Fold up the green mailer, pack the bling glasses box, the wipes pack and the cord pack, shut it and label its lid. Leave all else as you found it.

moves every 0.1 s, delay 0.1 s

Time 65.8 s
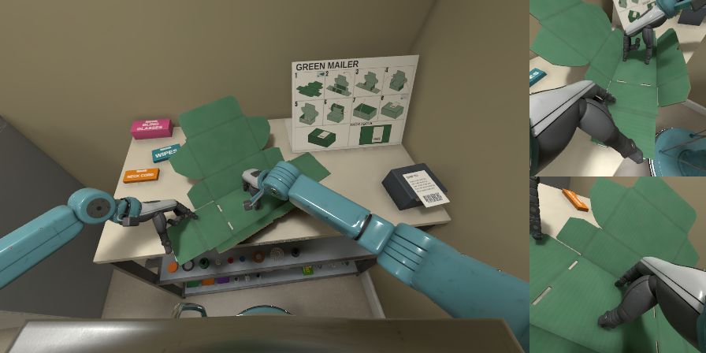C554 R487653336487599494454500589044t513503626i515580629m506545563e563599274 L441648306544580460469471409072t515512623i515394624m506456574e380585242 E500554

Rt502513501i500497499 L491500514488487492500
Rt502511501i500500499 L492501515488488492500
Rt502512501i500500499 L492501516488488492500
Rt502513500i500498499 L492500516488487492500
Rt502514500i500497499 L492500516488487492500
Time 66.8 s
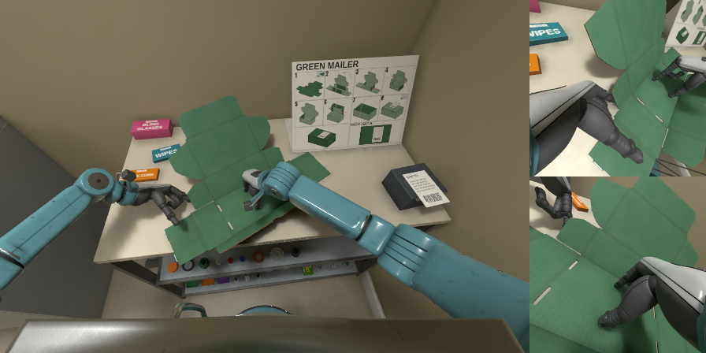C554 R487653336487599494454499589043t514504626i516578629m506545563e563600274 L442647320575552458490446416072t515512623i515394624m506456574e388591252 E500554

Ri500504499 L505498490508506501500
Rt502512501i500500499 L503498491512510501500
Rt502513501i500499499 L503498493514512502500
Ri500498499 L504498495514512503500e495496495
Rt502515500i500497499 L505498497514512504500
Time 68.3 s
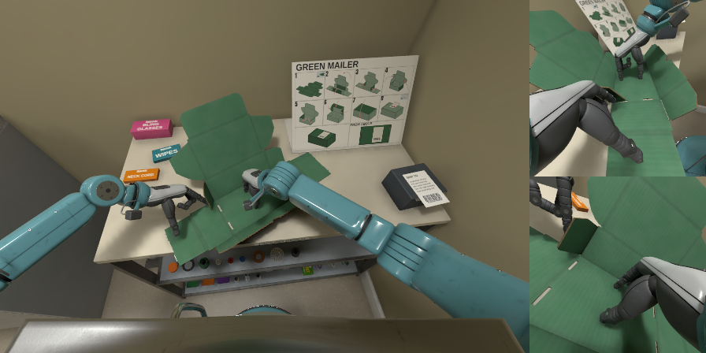C554 R487653336487599494454499589039t513509626i516581628m506545563e563600274 L447645316533590473442497419071t515512623i516396624m506456574e385588248 E500554

Rt502499500i500504499 L510497507510512510500i501498499
Rt502496500i500505499 L513497509510512510500
Rt502494500i500508499 L513498510509511509500
Rt502492499i500509499m500499501 L508499507506506506500i500497499
Rt502490499i500508499m500499503 Li500497499
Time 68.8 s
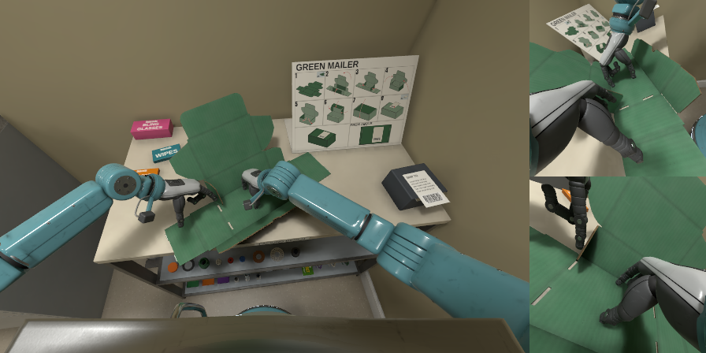C554 R487653336488599493454501589045t514508626i516590627m506545563e562599274 L452644320513598484428498430071t515512623i516396624m506456574e388589253 E500554

Ri499505499m500499504 L500500501i500498499
Rt501490499i499504499m500499504 Li500500499
Ri500503499m500500504 Li500501500
Rt501489499m500500503 L500501501i500502501
Ri500502500m500500503 Li500503501
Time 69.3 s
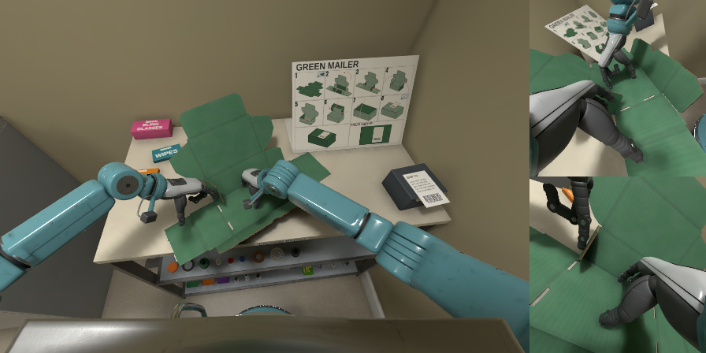C554 R487653336488599493454501589048t514507626i515596626m506544569e562599275 L452644320513598484428499430071t515512623i516397624m506456574e388589253 E500554

Li500505501
Rm500500502 Li500504501
Li499504501
Rt502488499 Li499503501
Rm500500501 Li499503501
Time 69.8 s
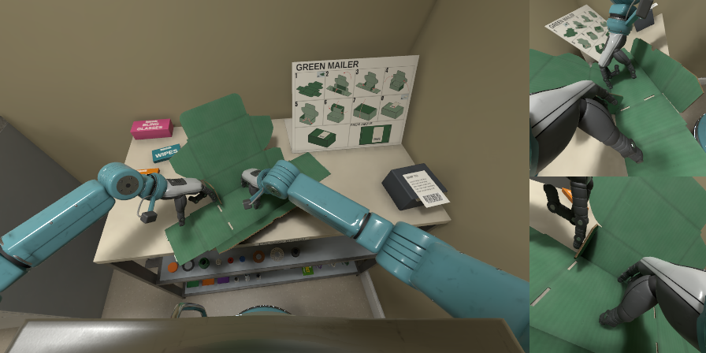C554 R487653336488599493454501589047t514507626i515595626m506544572e562599275 L452644320513598484428499430067t515512623i515404626m506456574e388589253 E500554

hold
Li500501500
Li501500500
Li501498500
hold
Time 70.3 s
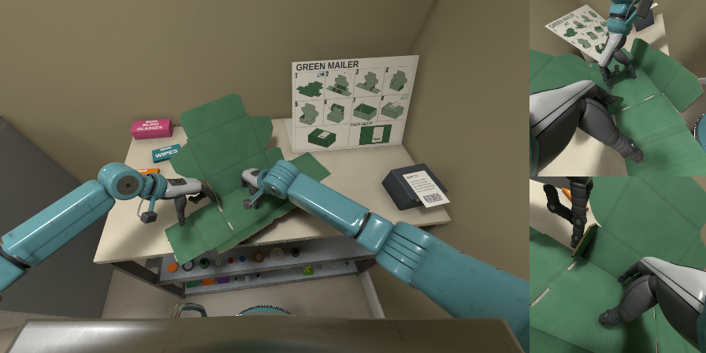C554 R487653336488599493454501589047t514507626i515595626m506544572e562599275 L452644320513598484428499430066t515512623i516407627m506456574e388589253 E500554

hold
Li500498499
Li500497499
hold
Li500497499
L503500502502502502500
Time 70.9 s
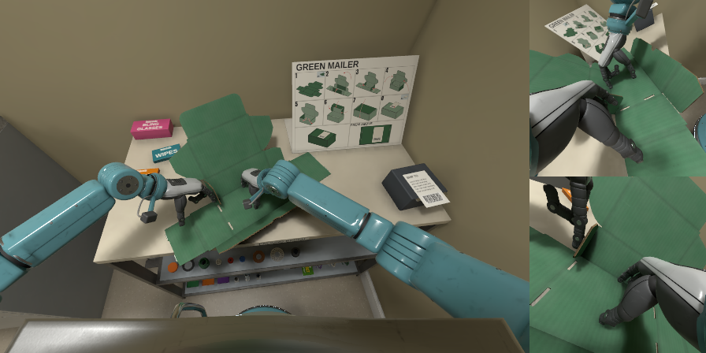C554 R487653337488599493454501589047t514507626i515595626m506544572e562599275 L452644320513598484428498430067t515512623i516404626m506456574e388589253 E500554

L507501505506506506500
L511502508509509508500
L511504512511510509500i500499500
L509507516511509509500i500500501
L508510519509507507500
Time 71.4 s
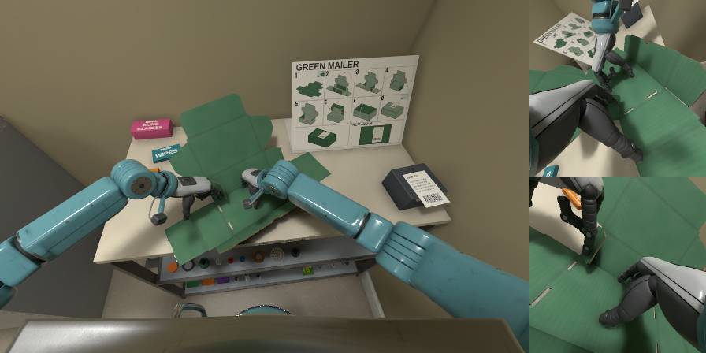C554 R487653337488599493454501589047t514507626i515595626m506544572e562599275 L456646325499600499419498441067t515512623i516404626m506456574e392591257 E500554

L506512519506505505500i500501500
L503511516504502503500i500500499
L500505506i500498499
L498494491499500499500
L496488482495498496500
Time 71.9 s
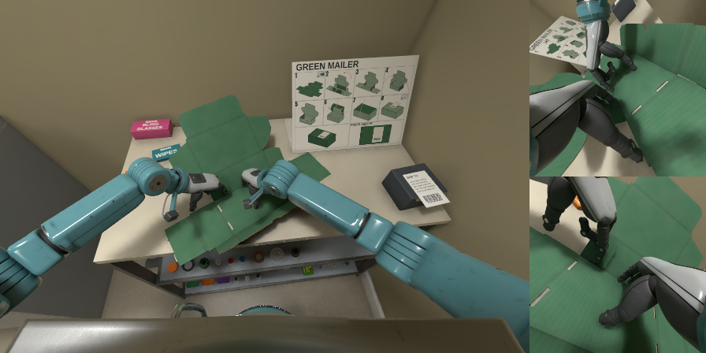C554 R487653336488599493454501589047t514507626i515595626m506544572e562599275 L457648329494600505417498444067t515512623i516404626m506456574e395592259 E500554

L493489481491493494500
L491493483489490492500
L490495484488489490500i500501500
L489498486488488490500i500495499
L488500487488488489500i500492499
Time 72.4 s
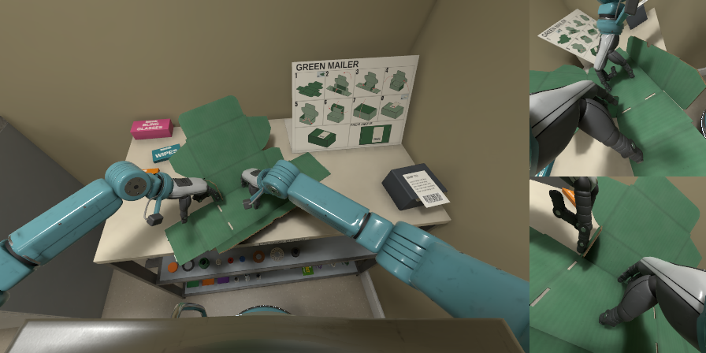C554 R487653337488599493454501589048t514507626i515595626m506544572e562599275 L453644319510599487427498431068t515512623i516403626m506456574e388589253 E500554

L483497486490490490500i500492498
L475489483494493494500
L473485482498497497500t500491501i500509501
L480490485501500500500t500485501i500516499
L488497489502502501500t500486499i500516494
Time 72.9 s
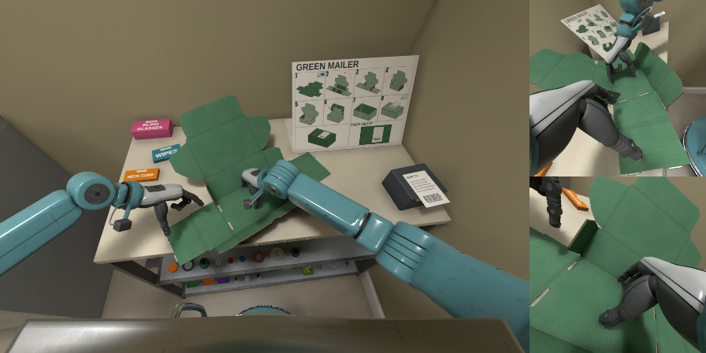C554 R487653337488599493454501589048t514507626i515595626m506544572e562599275 L442639311522596480435499424058t515504624i516405625m506456574e378582243 E500554

L494503492503503502500t500489494i500513487
L497506493504503502500t500489487i500511485
L498507494505503502500t500489484i499504492
L498506494505503503500t499495491i500503495
L498506494505502503500t499498497i500499500
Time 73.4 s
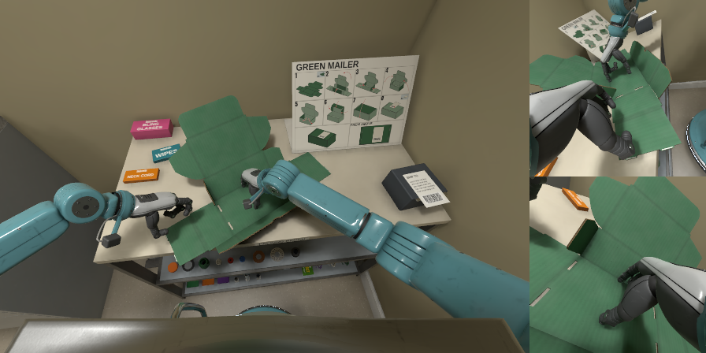C554 R487653337488599493454501589048t514507626i515595626m506544572e562599275 L440642307517598487431502428032t516486609i516421609m506456574e376579239 E500554

L498507494504502502500t500496500i501505499m500500499
L498507494504503502500t501498498i500501499m500500499
L498507494504503502500t500497500i500504499
L498507494505503502500t501500498i500499499m500500501
L498506494505503502500m500500501
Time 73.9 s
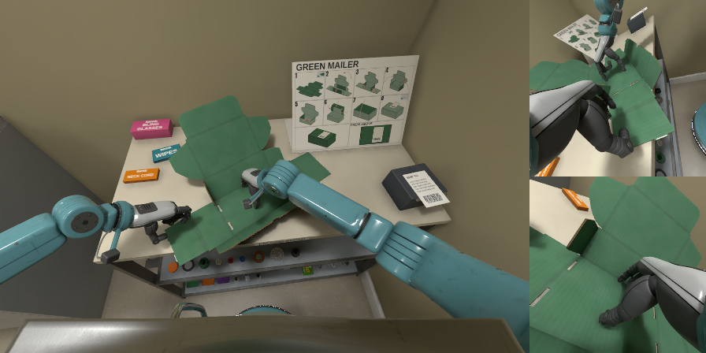C554 R487653337488599493454501589048t514507626i515595626m506544572e562599275 L438645304513599495427505431028t516483608i516425608m506456574e374578236 E500554

L498506493504503502500i500498500
L498507494504502503500
L498507494504502503500
L498506494505503502500
L498507493505503502500
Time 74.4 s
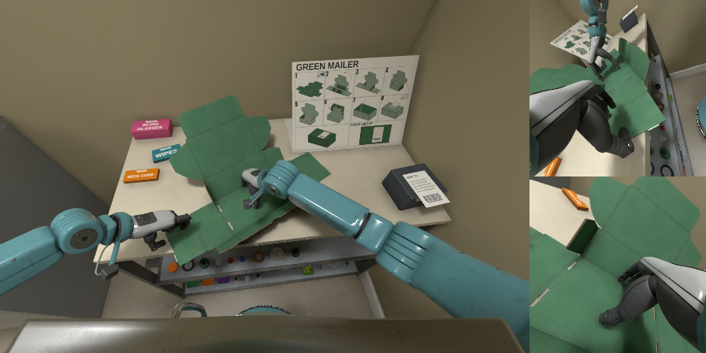C554 R487653337488599493454501589048t514507626i515595626m506544572e562599275 L437648300508600502424508436029t516483607i516423608m506456574e373576232 E500554

L498506495504502502500
hold
hold
L500500500
hold
L503500496500500501500t499505504i499496504
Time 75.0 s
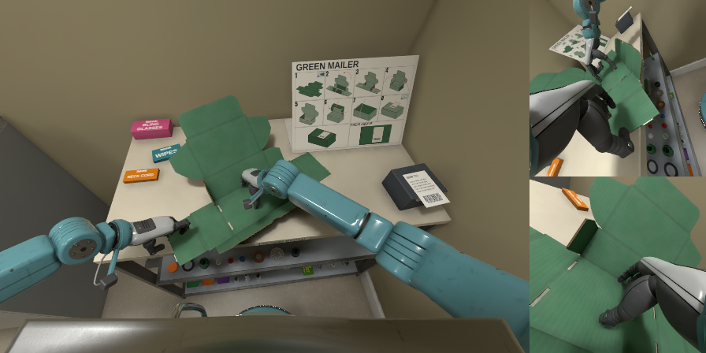C554 R487653337488599493454501589048t514507626i515595626m506544572e562599275 L437650299507600506423509437029t516483607i516423608m506456574e373576231 E500554

L510500487500501503500t499509511i499490513
L515500479501502504500t499512515i499489516
L517499476502502505500t499515513i500486512
L517499476501501505500t499517506i500488505
L517499477501501505500t503515501i501489501
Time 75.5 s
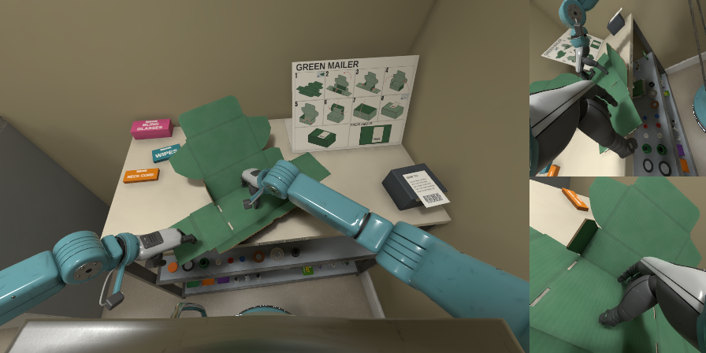C554 R487653337488599493454501589048t514507626i515595626m506544572e562599275 L443649289499600507421504439058t515503624i515403626m506456574e375579224 E500554

L517499477501501505500t501509499i501491498
L519499478502502505500t500505499
L521499480501502505500i500497499
L522500481501501504500
L523500485
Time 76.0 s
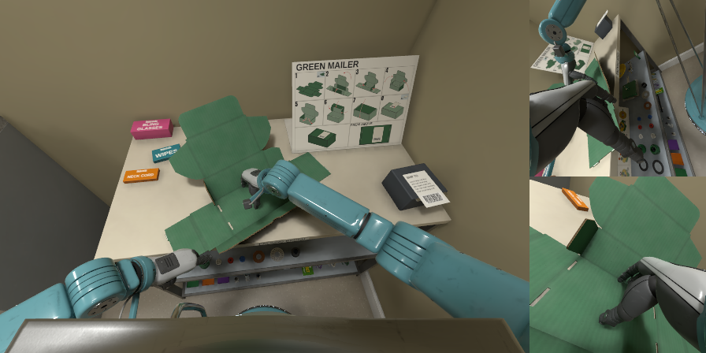C554 R487653337488599493454501589048t514507626i515595626m506544572e562599275 L453649278491599510419499441072t516512623i516395624m506456574e382587215 E500554

L525500491500500501500
Rm500500501 L526499501
L526499510
Ri500503500 L525500515
L524500517
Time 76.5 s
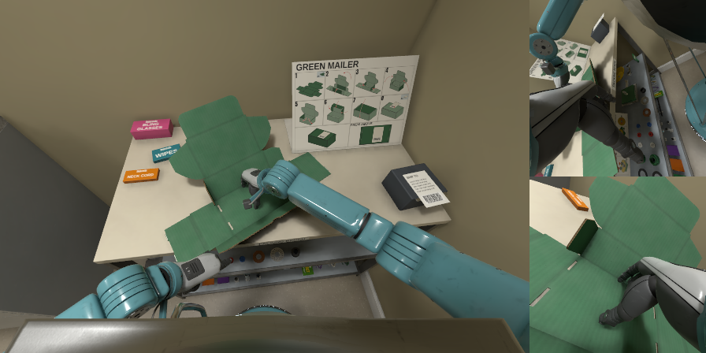C554 R487653337488599493454501589047t514507626i515595626m506544573e562599275 L466649279490599510419498441072t516513623i516395624m506456574e394599216 E500554

L524499518
L524499518
Rt501491499i500501499m500500499 L517496517
Rt501493500i500498500m500500497 L504491516
L494487515
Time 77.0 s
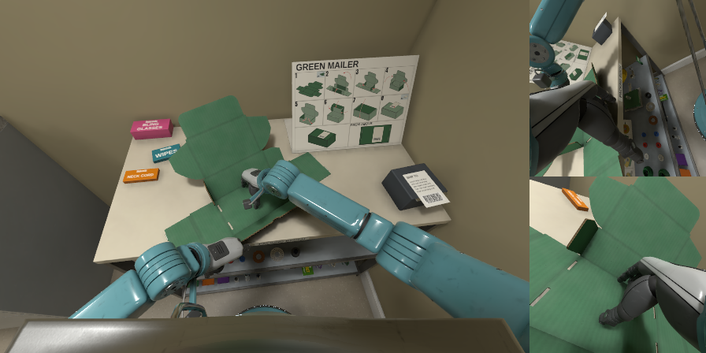C554 R487653336488599493454501589047t514507626i515595626m506544572e562599275 L475647287490599510419498441072t516513623i516395624m506456574e404606225 E500554

Rt501492499i500500499m500500497 L490486516
Rt502490499i500502500 L489488517
L489491517
Rt502486498i500504499m500500505 L488493519
Rt502484497i500505498 L487496519
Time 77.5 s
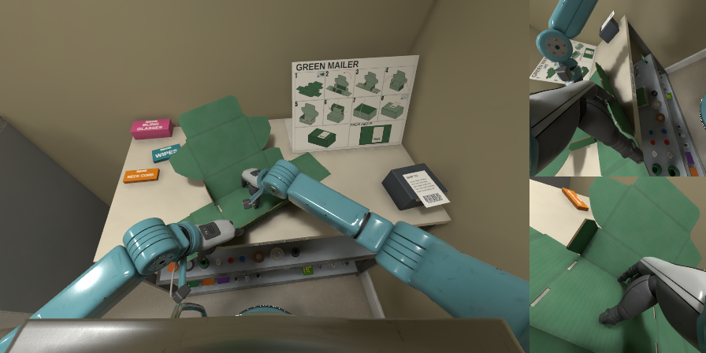C554 R487653337488599493454501589047t514508627i515595627m506544570e562599275 L470641296490599510419498441072t516513623i516395624m506456574e401604232 E500554

Rt502481496 L489498516
Rt502482496i500505498 L495500509i499500500
Rt502486497i500505499 L502502499i498500500
L511503485
L515507475501500500500
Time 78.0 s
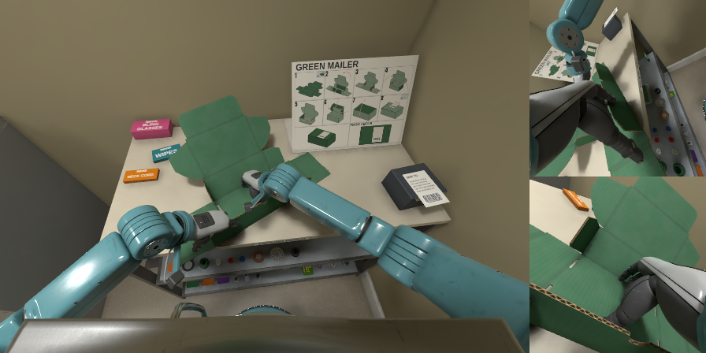C554 R487654336486599495454498589070t516487623i515599625m506544574e563600273 L469641297490599510419498441072t516513623i515395624m506456574e400604233 E500554

Rt499500500 L513511473503501502500
Rt500502500 L502515475506502504500
Rt499504500 L488516480511503507500i501500500
Rt499505501 L476516484514503510500
Rt499507502 L471516487516504511500
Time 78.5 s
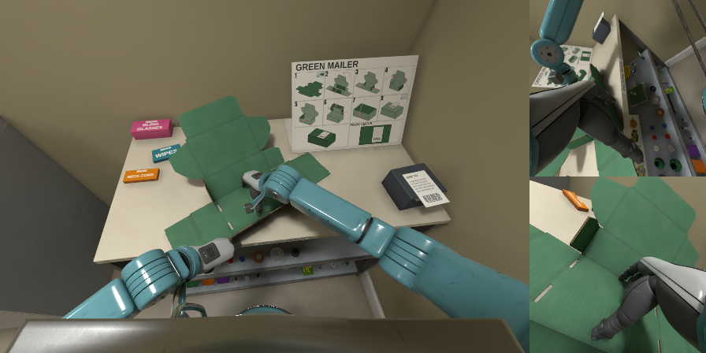C554 R487654336486599495454498589070t516487622i515599625m506544574e563600273 L467648286481595526417499444072t516513623i515396624m506456574e397601218 E500554

Rt499508502 L476514491513504509500
Rt499510503 L487508497507502505500
Rt499511503
Rt499512503
Rt498513503i500502500
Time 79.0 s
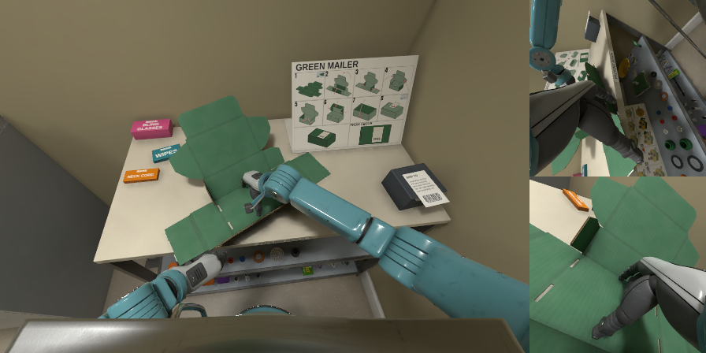C554 R487654336487599495454499589069t516488623i515600625m506544574e563600273 L460651283475589538415498447071t516513623i516397625m506456574e394597211 E500554

Rt498514503 L498503505
Rt498515503i500501500 L495509513499500499500
Rt498516503 L491510517498500499500
Rt498517503 L490504516497500499500
Rt498518502 L491497514497500498500
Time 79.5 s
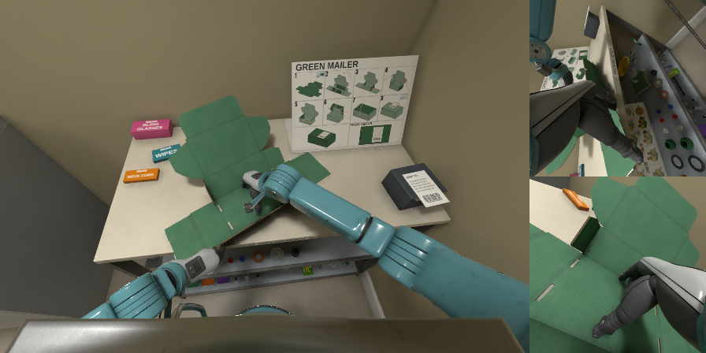C554 R487654335487599494454499589067t516490623i515600625m506544574e563600273 L457653289475590536415498447071t516513623i516397625m506456574e392597216 E500554

Rt498518502 L492495514496500498500
Rt498519502i500500499 L493494517495500497500i500497499
Rt498520503 L495493523494500496500i499496499
Ri500498500 L498492525493497495500i499495498
Rt498520503i501496501 L503493522490493494500
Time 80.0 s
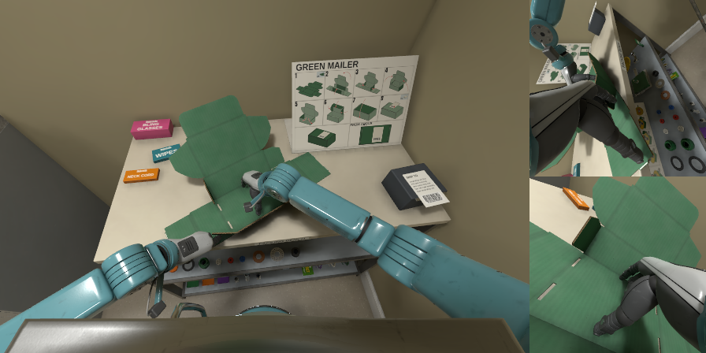C554 R487654335487599493454500589066t515492624i514602624m506544574e563600274 L455650297481594527416498446072t516513623i516396624m506456574e388595227 E500554

L507494519488491492500i498496498
Rt498520502i501495501 L509496516488490491500
Rt498521502i501494502 L511498514488490490500
L513499512488490489500
Ri501493502 L514499511488490489500
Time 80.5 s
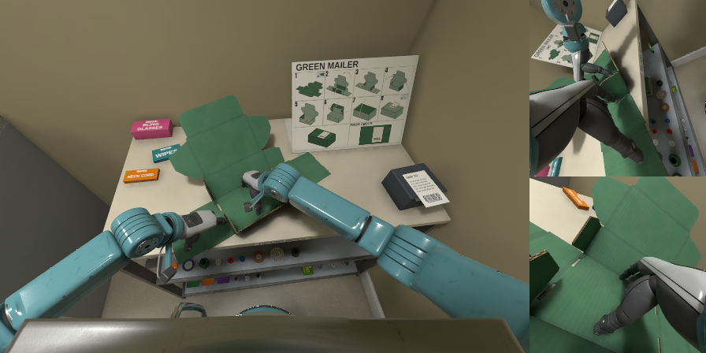C554 R487654336488599493454501589064t515494624i515602624m506544574e563600274 L460648304495600503426498433073t516513623i515394623m506456574e393599237 E500554

Ri501492502 L515501509489491489500
L516502507490491489500i500499499
Rt497517502i501492502 L517503505490490488500
L519504502491491489500
Rt497515502 L522507499494494492500i501500500
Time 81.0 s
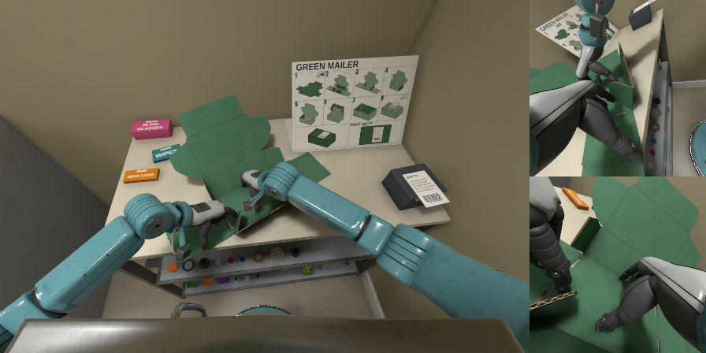C554 R487654336488599493454501589060t515497625i515600625m506544574e563600274 L470648306516598485438498421073t516513623i514394622m506456574e400603239 E500554

Rt498514502 L522508496497496496500i501502501
Ri502493502 L518507495i502505502
Rt498513501 L506503498i502506502
Rt497512501 L489497504499500499500i501507502
Rt497511501 L478494508500502501500i501507502
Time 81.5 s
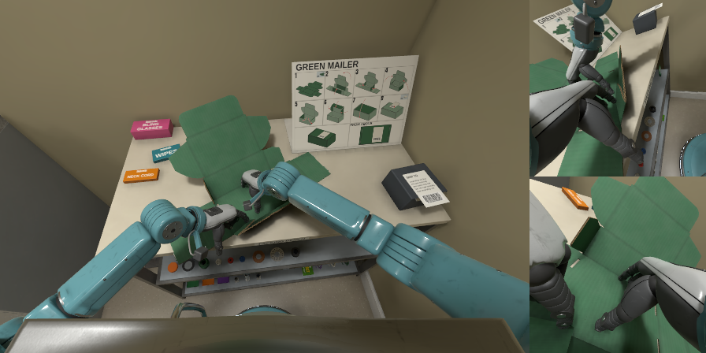C554 R487654336488599493454501589060t515497625i516599626m506544574e562599274 L475650304521596483441498419070t516513623i516400625m506456574e404605238 E500554

Rt497511501 L476494506504506506500i500506502
Rt497511501i501493501 L479496502508509511500i500505501
Rt497510501 L482497498511510512500i500503501
Ri500494501 L483498496512510512500i500499500
Rt497510501 L483500493512510512500i500490498
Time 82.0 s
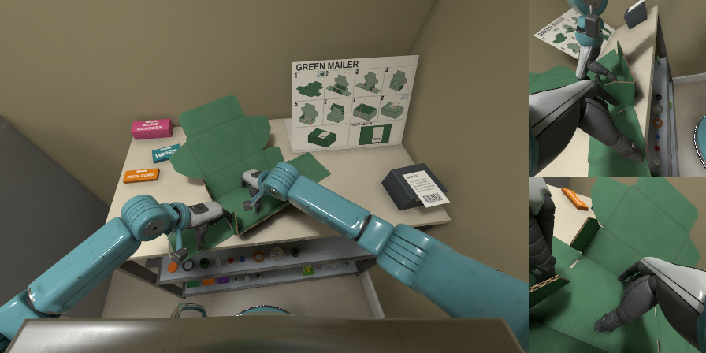C554 R487654336487599493454500589061t515496625i516599625m506544574e562600274 L464648305502600496430499428066t516513623i516406627m506456574e396600238 E500554

L481497490510509511500i500489497
Rt497509501 L476490485507506507500i500491498
L473487483504504504500t499495501i499507500
L477489487501502501500t499490502i499516499
L483494493499501499500t500485501i500515496
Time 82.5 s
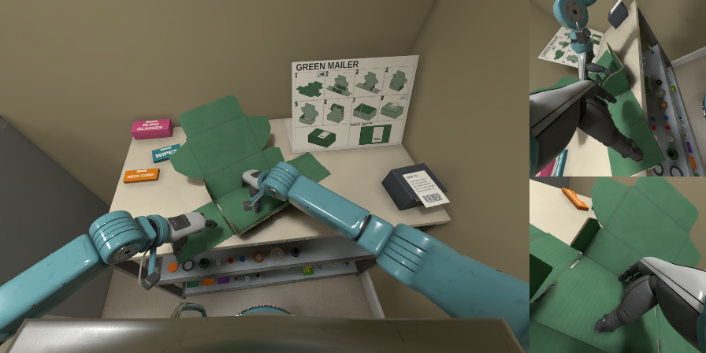C554 R487654336487599493454500589061t515496625i515599625m506544574e563600274 L451643298491599509423499436062t515508624i515406625m506456574e384591231 E500554

L488500499499500498500t500488498i500512488
Rt498508501 L491504502499500497500t500490493i501511484
L492506502499500497500t500490487i500504492
L492506502t501489485i501503494
Ri501495502 L492505502500500498500t500495491
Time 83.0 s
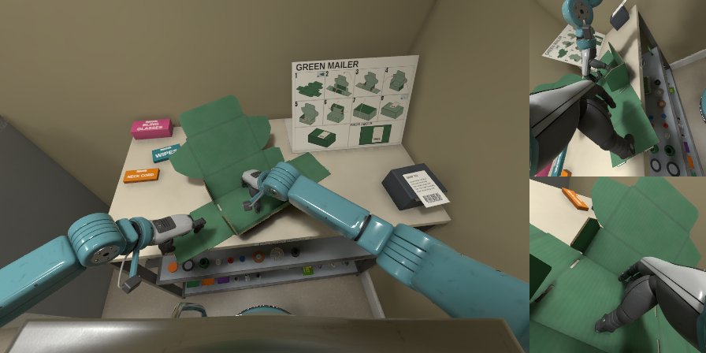C554 R487654336487599493454500589061t515495624i515598625m506544574e562600274 L446644298495600507423501436034t516488613i516421610m506456574e379585230 E500554

Rt498508501 L492505502500501497500t500497495i500500499
Rt498507501 L492505502499501497500t500496499i500504499m500500499
L493505502499500497500t500499498i500501499m500500499
L493505503t500497499i500503499
Ri501497500 L492505502499500498500t500500499i500499500m500500501
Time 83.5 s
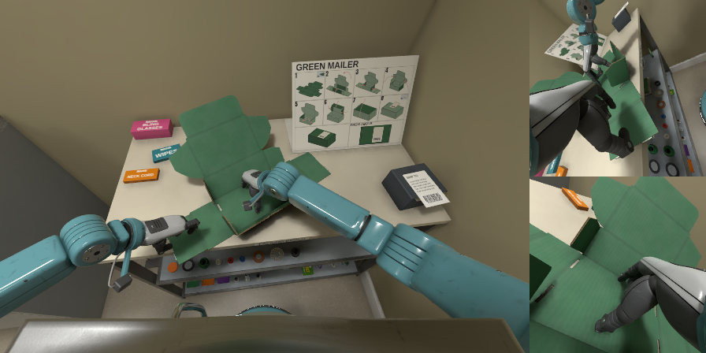C554 R487654336487599493454500589060t515495624i515597626m506544574e562600274 L442647298500600507423504436028t516483607i516424607m506456574e376582230 E500554

L492505502499501497500m500500501
Ri501498499 L492505502
Rt498507501i500499499 L493505502500500498500i500499500
Ri500499498 L492505502500500497500
Rt498506501 L492505502499501497500
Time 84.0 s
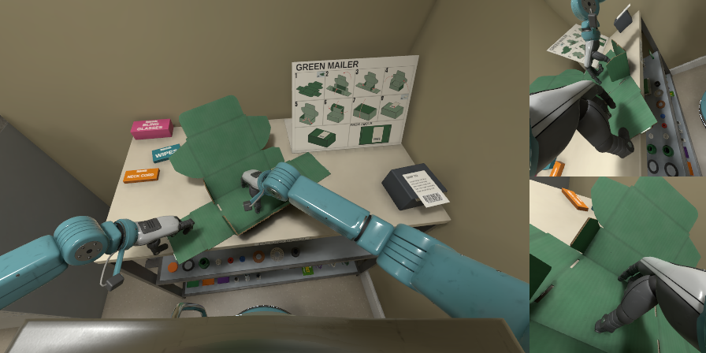C554 R487654336487599493454500589061t515495624i516598625m506544574e562599274 L439649299505600506423508437029t516483607i516423607m506456575e374578230 E500554

Ri500498500 L493504502
hold
Ri500498501
L500501501
Rt498506501i500498502
hold
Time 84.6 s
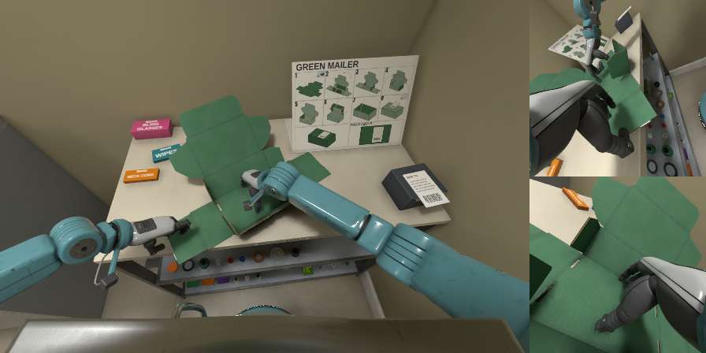C554 R487654336488599493454501589061t515496625i515599625m506544574e562599274 L437650299506600505422508438029t516483607i516423607m506456575e373576231 E500554

R505513498 L500507502
R505512498 L498522504
Ri500499500 L498528504
L498520503500501500500
R505511498 L501509502
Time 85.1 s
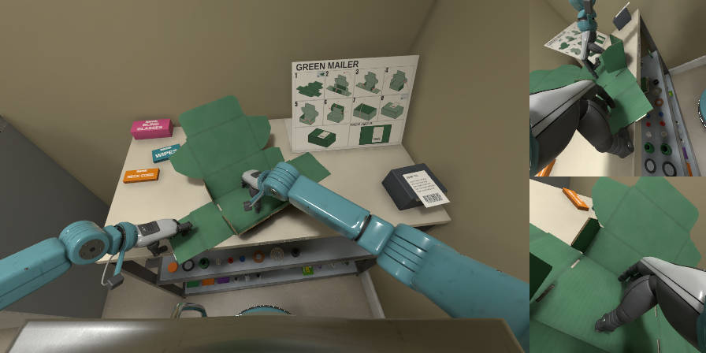C554 R487654336487599493454501589060t515496625i515598626m506544574e563600274 L436658300506600505422508438029t516483607i516423607m506456575e376581232 E500554

Rt499504501i500499500 L504504503500500500500
L507504505
Rt499503500 L508504505
Rt499502500 L506501504
L504496502
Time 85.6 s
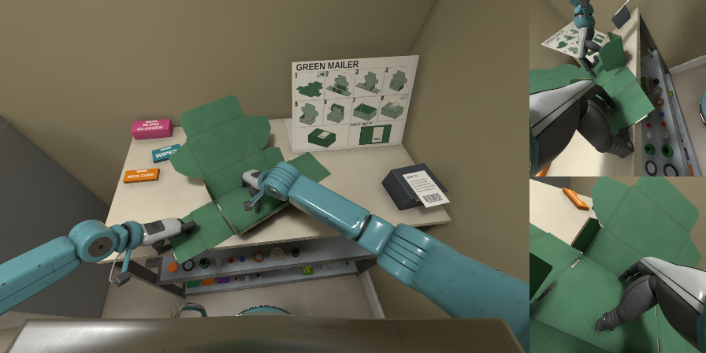C554 R487654336488599493454501589059t515497625i515599625m506544574e563600274 L438658302506600505422508438029t516484607i516423607m506456575e377583234 E500554

Rt499502500 L504490502
Rt499502500 L504485502t500499499
Rt499501500 L505484503
L506485504
Rt499502500 L508484505t501498498
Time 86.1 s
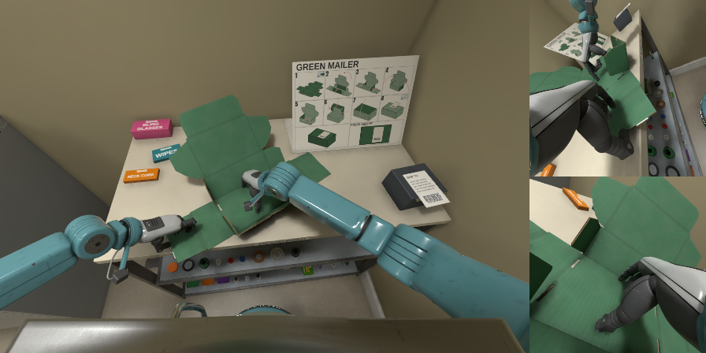C554 R487654336488599493454501589060t515496624i515599625m506544574e563600274 L439653302506600505422508438031t515485608i516423607m506456575e376581234 E500554

L510483507t501497498
L514481509
Rt500503501i500500501 L517481511
R503511498t501503501 L520483513t501497498
L523488515
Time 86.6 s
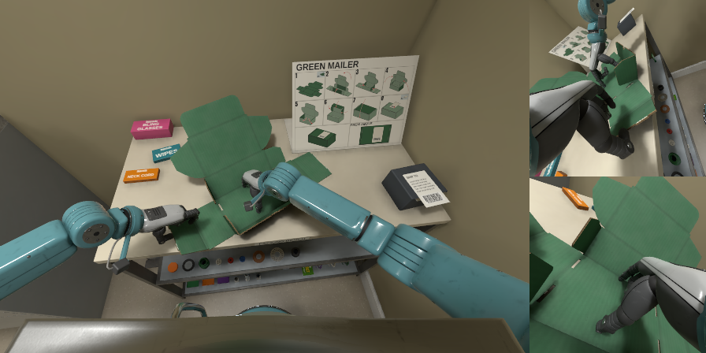C554 R488654336488599493454500589060t513496624i514599626m506544574e563600274 L444643306506600505422508438030t516484607i516423607m506456575e378582237 E500554

Rt502503501 L524493516
Ri501500500 L525498516
Rt502503501 L524503516t500501500
Rt503503501 L523507515t500503500
L514506509t500504501
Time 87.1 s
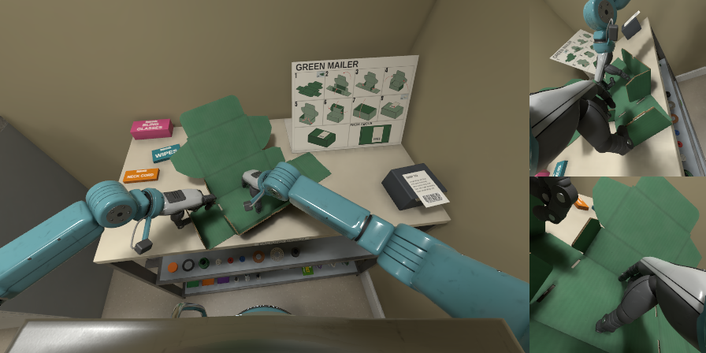C554 R487654336488599493454501589060t514496625i515599626m506544574e563600274 L456640314506600505422508438026t516480605i516423607m506456575e387591245 E500554

L496502498e499501495
L481498488500500499500t501504501
L474496483501500498500t501504501
Rt503502500i501500499 L473498482502500497500
L472501483503500497500t500502500
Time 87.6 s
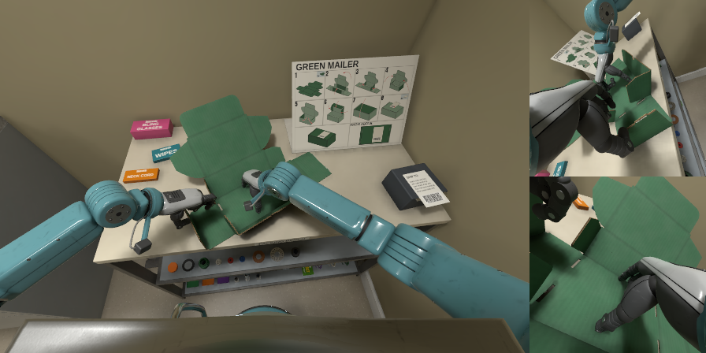C554 R488654336488599493454501589060t514496625i515599626m506544574e563600274 L451638310508599506422510438030t517484607i516423607m506456575e380585238 E500554

L473505483503500497500t499500500
Rt503502501 L474511483502500496500t499499500
Ri500500501 L481517488502500496500
L494524497503500497500
L507521506502500498500
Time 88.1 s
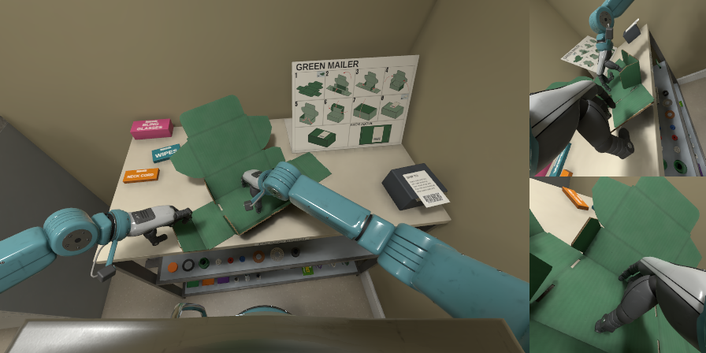C554 R488654336488599493454501589061t515496625i515599625m506544574e563599274 L440644302514598512423518439030t516484607i516423607m506456575e373576231 E500554

L517509512
L517499512t501496499i501505500
L511497507t501491499i501510500
Rt503501500 L505498503499501501500t501490500i500506501
L503499501499502501500t500496499i500501499m500500499
